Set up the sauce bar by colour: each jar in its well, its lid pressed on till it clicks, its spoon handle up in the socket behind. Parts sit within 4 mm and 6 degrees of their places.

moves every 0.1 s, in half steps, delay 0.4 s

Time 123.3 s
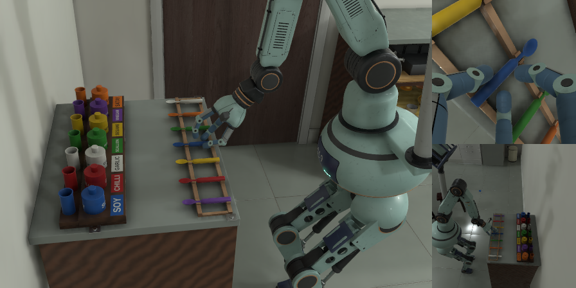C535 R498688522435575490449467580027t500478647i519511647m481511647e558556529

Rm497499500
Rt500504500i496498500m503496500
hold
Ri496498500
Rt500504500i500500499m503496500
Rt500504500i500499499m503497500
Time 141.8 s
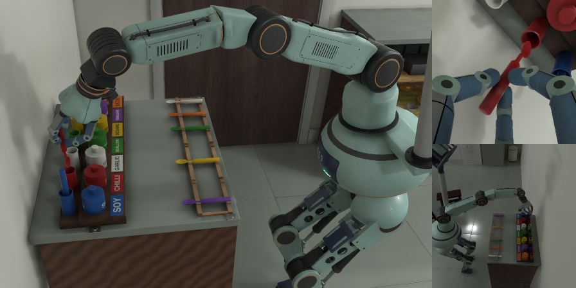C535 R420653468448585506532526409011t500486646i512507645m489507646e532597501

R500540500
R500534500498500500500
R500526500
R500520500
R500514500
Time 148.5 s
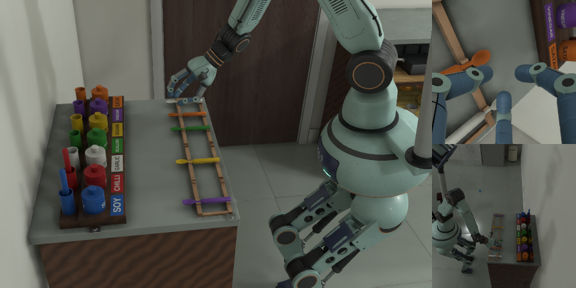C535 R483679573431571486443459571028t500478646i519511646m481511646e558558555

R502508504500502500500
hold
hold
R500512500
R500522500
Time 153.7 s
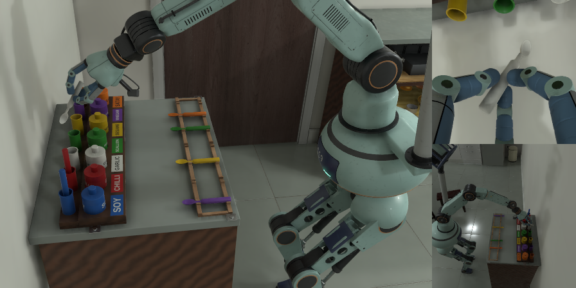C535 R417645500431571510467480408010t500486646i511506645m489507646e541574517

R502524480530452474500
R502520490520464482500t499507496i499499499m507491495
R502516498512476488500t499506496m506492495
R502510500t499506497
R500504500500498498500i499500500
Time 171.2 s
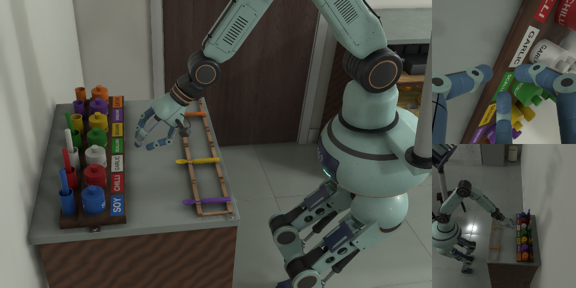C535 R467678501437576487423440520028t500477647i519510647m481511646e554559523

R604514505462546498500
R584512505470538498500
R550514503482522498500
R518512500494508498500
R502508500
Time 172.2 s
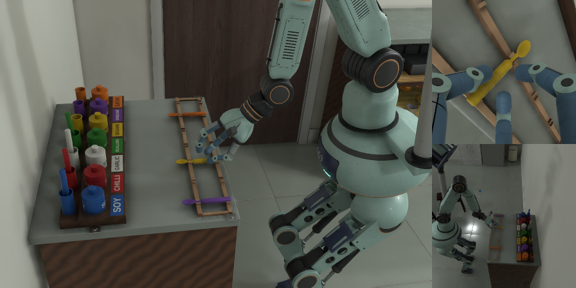C535 R501685502432573489451465580028t500477647i519510647m481511646e562555519

R500522498
R500520498500500498500
R500514500
R500510502
R500506500m499500501
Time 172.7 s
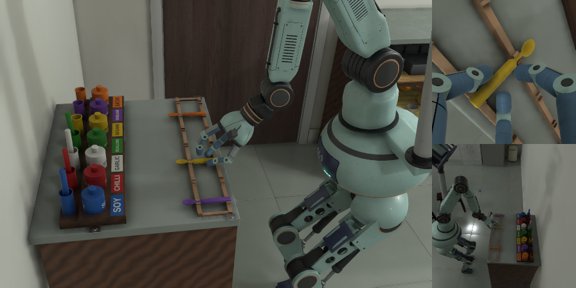C535 R501688502432573489451465580028t500477647i519510647m481511646e559557518

hold
Rt500504500i496498500m501497501
Rm502496500
Rt500504500i495498500m503496500
Rt500504500i498499500m503496500
Rt500504501i499500500
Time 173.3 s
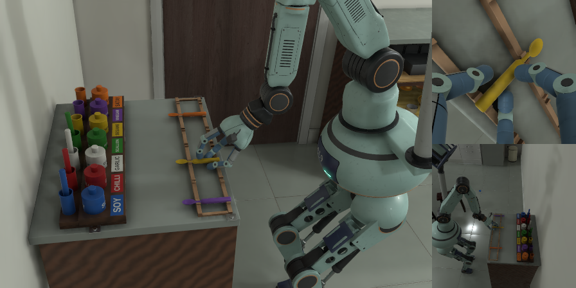C535 R502690502433573490451466580027t500478646i519510647m483512646e557558517

Rt500504500i500500499m503497500
Rt500505500m500499500
Rt500501499i498498499m501499499
Rt500504498i493495497m505496497
Rt500507496i489493495m509494495
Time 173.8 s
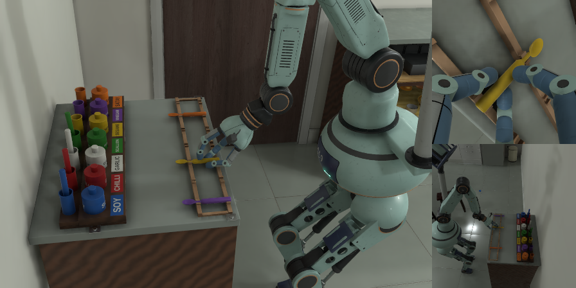C535 R501690502432573489451466580017t500485647i517510647m487508647e557559517

Rt500508496i488493494m510493494
Rt500508496i487493494m510494494
Ri488493495
hold
Ri490495496m511494494
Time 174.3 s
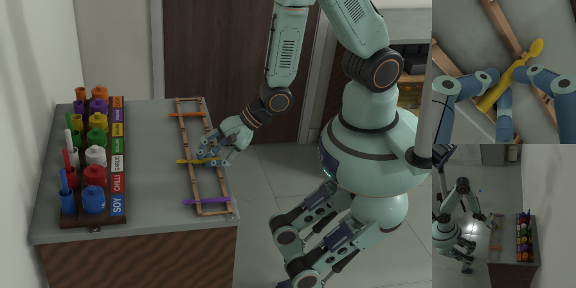C535 R501690502432573489451466580015t500487646i516510646m488508646e557559517

R500498500
R498486500
R490470502504496498500
R474454502508490500500t500506497i494497497m508494495
R448444505516480500500t500505498i498500500m506494496
R422442507526470500500i499500500m506493496
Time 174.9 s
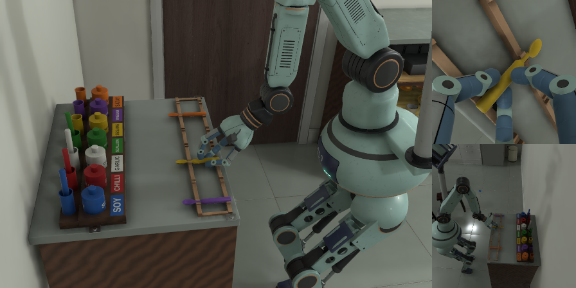C535 R501688501432573489451466580012t500487646i513508645m489508646e558557517

R402444509534460502500
R396448511536456502500t500506497i497499499m507492495
R396452515538454504500t500507496i496498498m508492494
R400458519540452504500t500508496i495498498m510491494
R402460521542450504500
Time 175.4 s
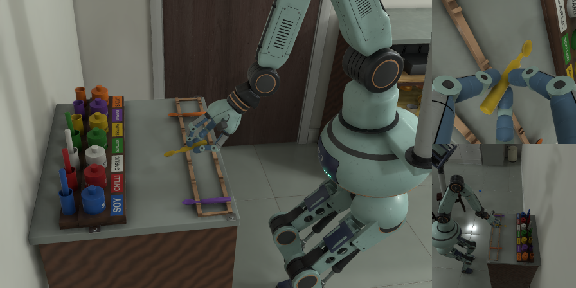C535 R488676503434575489437454563011t500487646i512507645m489508646e566551524

R404462521542448504500m509491494
R410464523542448504500
R414466527542448504500
R416468529544446504500
R422472527546446504500
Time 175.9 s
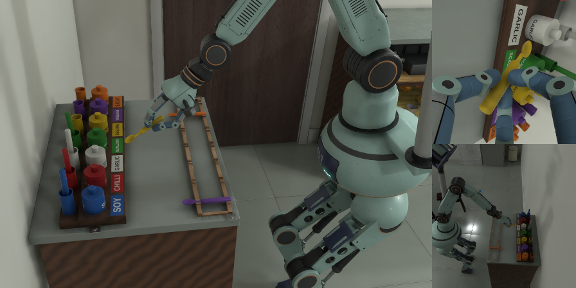C535 R458662508439578488421438502011t500487646i511507645m489507646e560555527

R426474529546446502500
R430476529544446502500
R434478529546446502500t499508496i497498498m509490493
R440480527546446500500
R444484527546446498500
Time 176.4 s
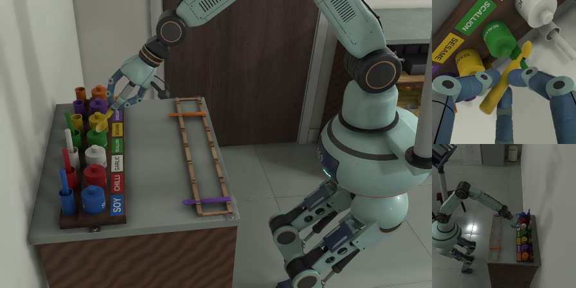C535 R438655515442581491434447446011t500487646i511507645m488507646e549563528

R448488527546446498500t499508496i498499499m509490494
R452492522546446496500
R456496520548444494500
R464502516544448494500
R472508512536456496500
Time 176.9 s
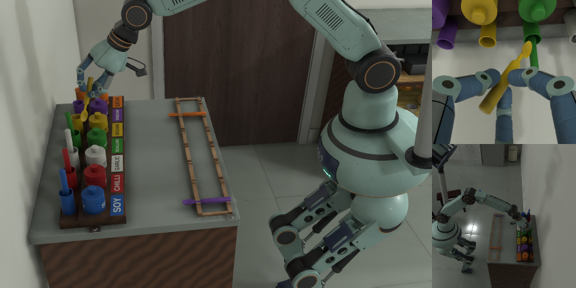C535 R421650523447585498474482405011t500487646i511507645m488507646e537575529

R480510506526468496500
R488510502516482498500t499509496i499499500m509490493
R496508500508492500500t499507497i500500501m508491495
R500504500t499506498i501500501m506493496
R500500500t499506497
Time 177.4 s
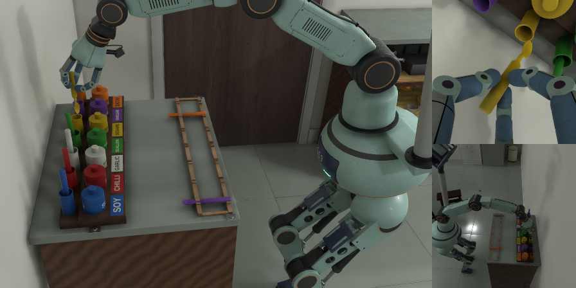C535 R411650528451587508521520404011t500487646i511507645m488507646e528589529

Rt499507497m507492495
Rt499507497
R502506500500500504500
R508516498502500514500
R510526498504500516500
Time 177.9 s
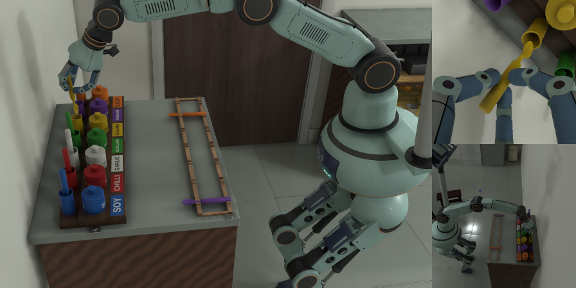C535 R410651528451586510526525407011t500487646i512507646m488507646e528590529

R508534496502500510500
R504542498
R500546500
R500540500498500502500
R500532498
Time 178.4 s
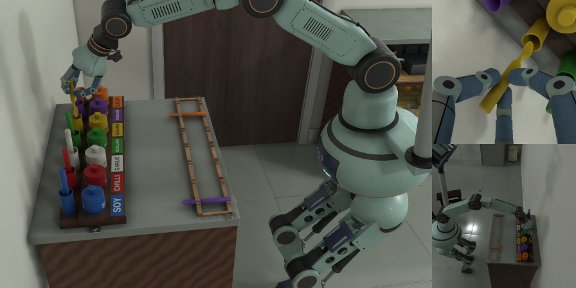C535 R411656528443582511524529407011t500487646i512507646m488507646e531584528

R500524498498500500500
R500520500
R500514500
R500508500
R500504500
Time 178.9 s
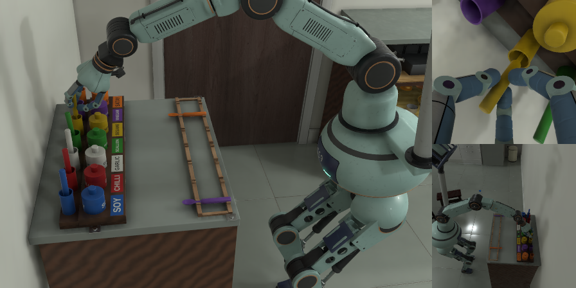C535 R411665527442581510523528407011t500487646i512507646m488507646e529587528

hold
hold
Rt500503499m504496498
Rt500501500m501500500
Rt500498500i502501500m498501500
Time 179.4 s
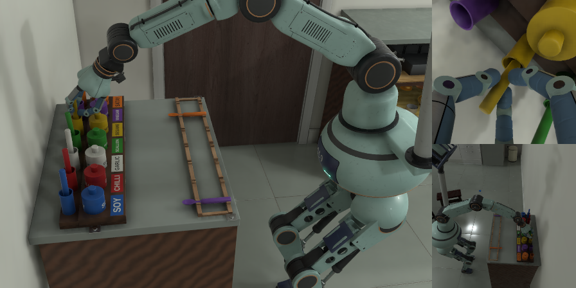C535 R411668527442581510523528407011t500487646i512507646m488507646e529588528

hold
hold
Ri499500500
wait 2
Rt500494500i505503500m495503500
Ri506503501
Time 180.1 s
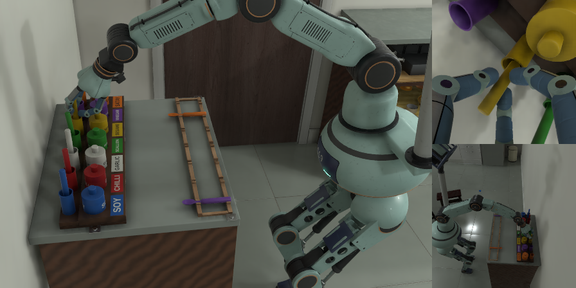C535 R411668527443581510523528407015t500485646i513508646m486508646e529588528

hold
Rm498501501
Rt500499500
hold
hold
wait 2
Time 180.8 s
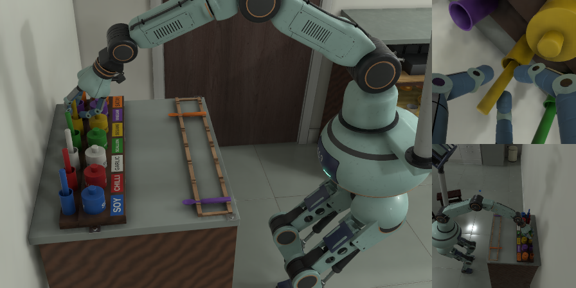C535 R411668527443581510523528407027t500479646i518510646m481511647e529588528

hold
hold
hold
hold
hold
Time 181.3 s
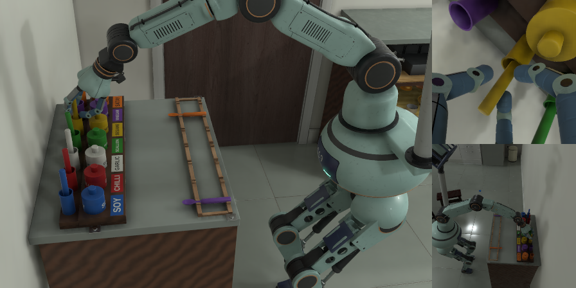C535 R411668527443581510523528407027t500478646i518510646m481511647e529588528

hold
hold
R500482500
R500462498
R500436494
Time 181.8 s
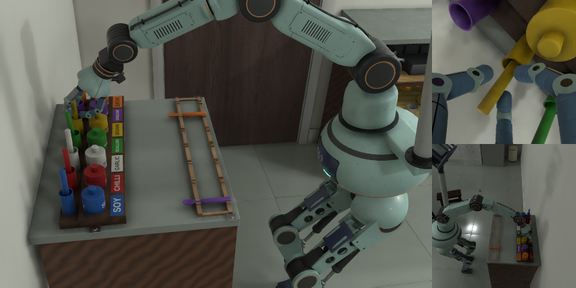C535 R411668527443581510523528407027t500478646i518510646m481511647e529588528

R500422484500498498500
R500430464500496494500
R497452442500494490500
R495486428500494488500
R497516428500492488500
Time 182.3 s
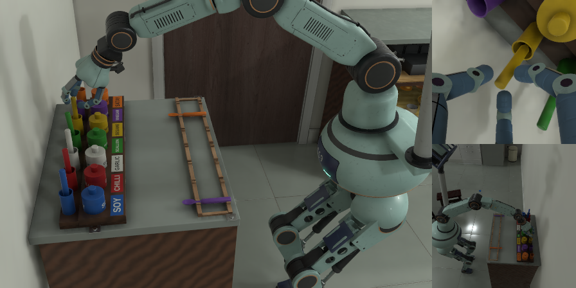C535 R411656526443582509524528407027t500478646i518510646m481511647e531584527

R501548448500494490500
R504568472
R504564488
R502546496
R502524500
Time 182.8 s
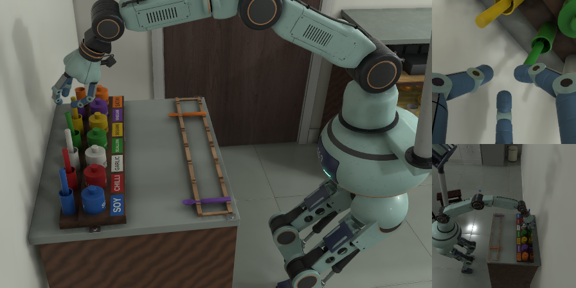C535 R411655509451587506532525409027t500478646i518510646m481511647e527592521

hold
hold
hold
hold
R500502500
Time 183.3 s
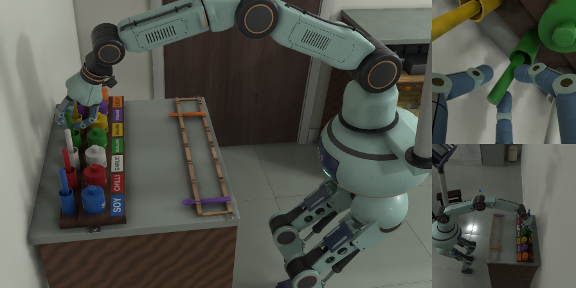C535 R412665508451587506532525409027t500478646i518510646m481511647e527594520

R502504500t500505500i496498500m505497500
hold
R502500500t500505500i496498500m505497500
Rt500505500i496498500m505497500
Rt500505500i496498500m505497500
Rt500505500i496497500m505497499
Rt500501500i499499500m502498499
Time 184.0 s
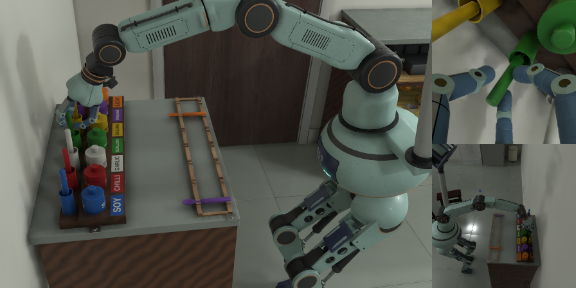C535 R412666508451587506532525409018t500483646i515509647m486509647e527594520

Rt500504498i495497497m506496496
Rt500507496i491495495m510494494
Rt500509495i489494493m512493493
hold
hold
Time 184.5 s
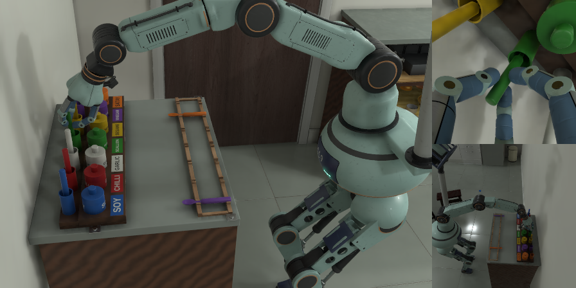C535 R412665508451587506532525409013t500486647i513507647m488507648e527594520

R500496500498500498500
R502490500498500494500
R504484502500500494500
R504478502500500494500
R504466502500500494500
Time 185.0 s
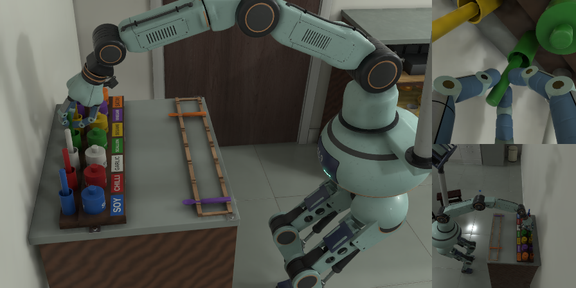C535 R413666508451587506532524409010t500487646i512507646m489507647e527594520

R504460502500500494500
R502456500
R500458500
R500464500
R500472500
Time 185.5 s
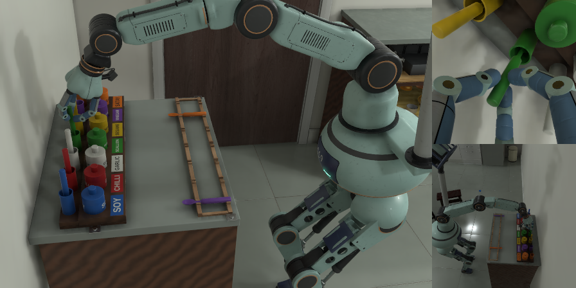C535 R414658508457590505534522408010t500487646i512507646m489507646e526595520

R500482500
R500492500
hold
Ri490495495m510492494
hold
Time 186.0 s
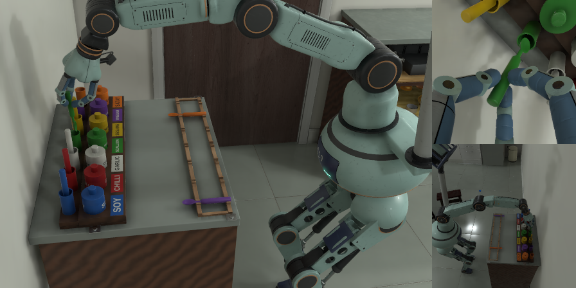C535 R414650508457590505534521408010t500487646i512507646m489507646e526595520

hold
R500510498498500504500
R500522496498500508500
R502532498498500508500
R502538498
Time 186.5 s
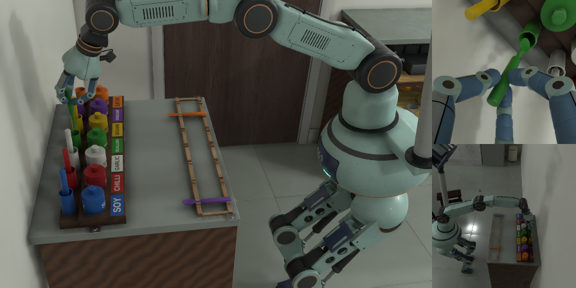C535 R414649508457590505534521408010t500487646i511507646m489507646e526595520

R500542500
R500542500498500500500
R500538500
R502528498498500500500
R500522498
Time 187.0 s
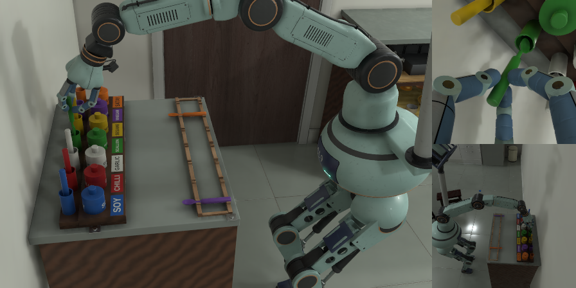C535 R414657508453588504533522408010t500487646i511507646m489506646e528591521

R500516500
R500510500
R500504500
hold
R500502500
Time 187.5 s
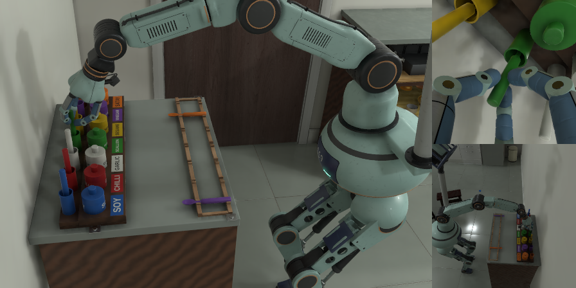C535 R414665507453588503533521408010t500487646i511507646m489507647e527593521

hold
hold
Rt500504498i496498498m505496497
Rt500500501i499500500m501500500
Rt500498500i502501500m498501500
hold
Rt500499499
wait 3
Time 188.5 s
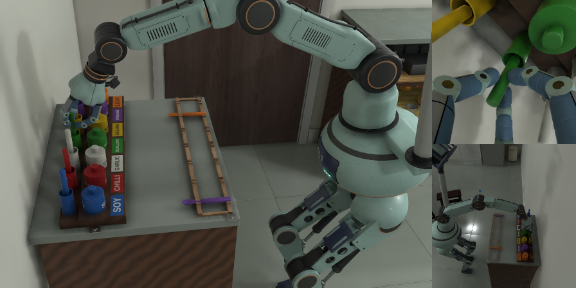C535 R414666507453588503533521408014t500485646i513507646m487507647e527593521

Rt500494500i505503500m494503500
Ri505503501
Ri505503501
Rt500498501m497502500
hold
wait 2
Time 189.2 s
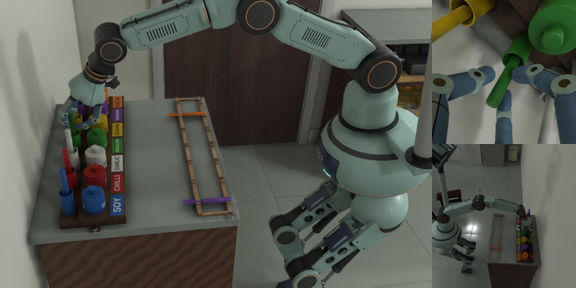C535 R414666507453588503533520408026t500479646i518510646m482510647e527593521

hold
hold
hold
hold
hold
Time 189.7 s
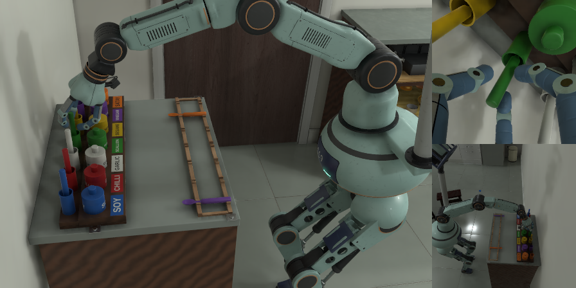C535 R414666507453588503533520408028t500478647i518511647m481511647e527593521

R500498500
R500482500498502500500
R502464500492506500500
R506454500480520502500
R512454500466536504500
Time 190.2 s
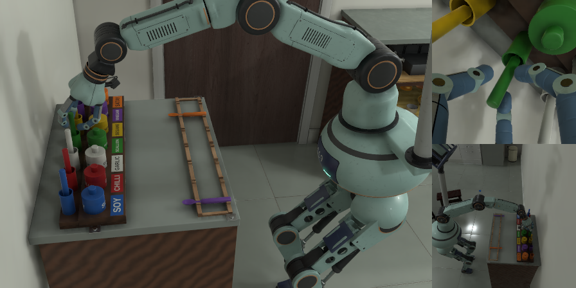C535 R414665507453588503533520408028t500478647i519511647m481511647e527593521

R516466496454546504500
R518482490448554503500
R520496484446558501500
R524506478446558501500
R530512472446558499500
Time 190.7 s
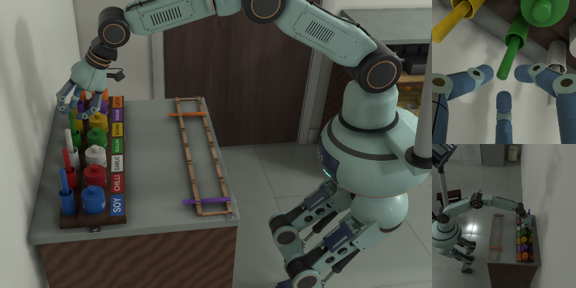C535 R417655506449586492504492400028t500478647i519511647m481511647e532584523

R536514466446560497500
R542518460446560495500
R546522456448558495500
R554526451448558493500
R565530445448558491500
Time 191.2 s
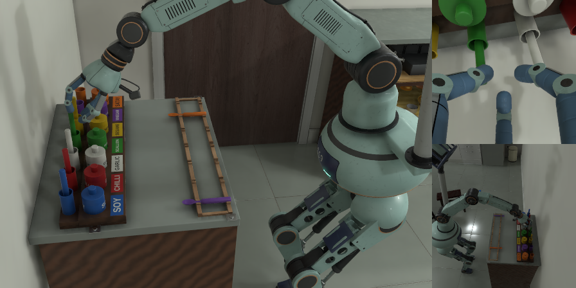C535 R423657500443579480457450425028t500478647i519511647m481511647e539574524

R575532443450556491500
R583532441454556490500
R595536441456554488500
R605538443458552488500
R613536445462548488500
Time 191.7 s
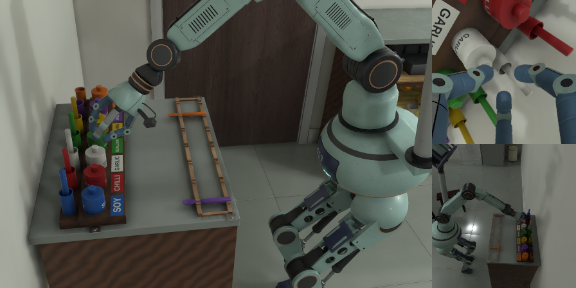C535 R439664486435573477428432489028t500478647i519511647m481511647e547566519

R617534451466546488500
R622532457470542490500
R626532463474538492500
R628528469476534494500
R624526475480530496500
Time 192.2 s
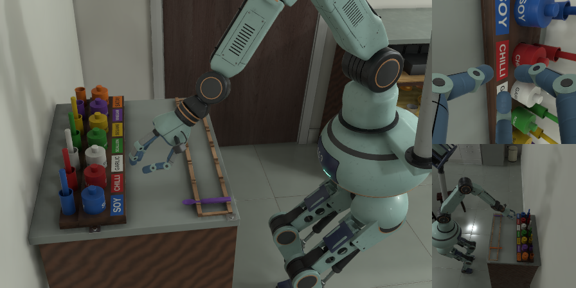C535 R468673471432571482431446548028t500478647i519511647m481511647e557561511

R610526481484524496500
R584526489488516498500
R550520495494508500500
R520514498498504500500
hold
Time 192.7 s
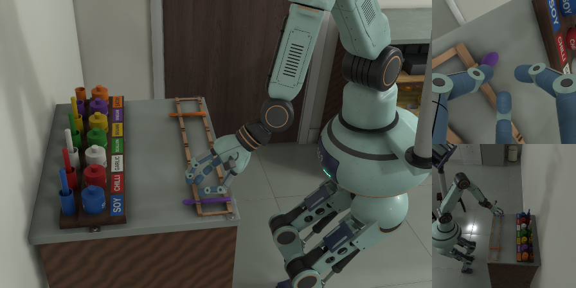C535 R504681462430571488449463578028t500478647i519511647m481511647e566558502

hold
hold
R500512498
R500522498
R500526498500502500500
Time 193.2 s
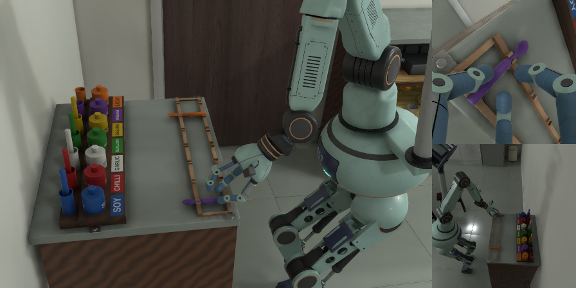C535 R508684462430570488451465580028t500478647i519511647m481511647e567559498

R500522498
R500516498
R500510500
hold
Rm497498501
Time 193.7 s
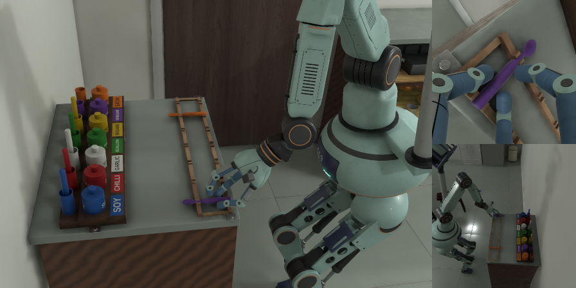C535 R508689462430571489452465580028t500478647i519511647m481511647e564563495

Rt500505500i496497500m501496501
hold
Rt500505500i496497500m502495501
Rt500505500i495498500m502495500
Rt500505500i499500500m503495500
Rt500505500m504496500
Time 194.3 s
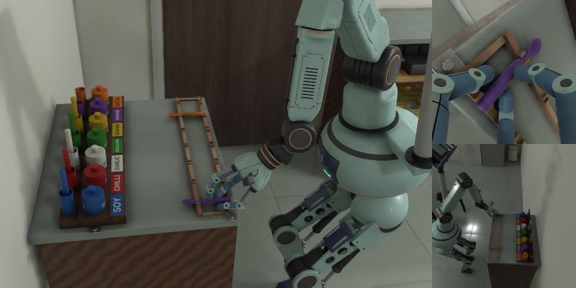C535 R508690462430571489452464580020t500483647i516509647m486512646e564563494

Rt500502499i496498498m502497499
Rt500505497i491495496m505495496
Rt500507496i487493494m508493494
R500502500500500498500t500508496i487492494m509493494
R500504500t500508496m510493494
hold
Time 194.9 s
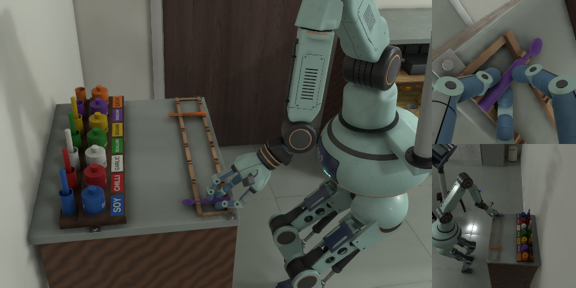C535 R508690462430570489452465580015t500486647i516509647m488509647e564563494

hold
R498492500
R494478502
R480462506502498498500
R460448510504496498500t500506497i496498498m506495496
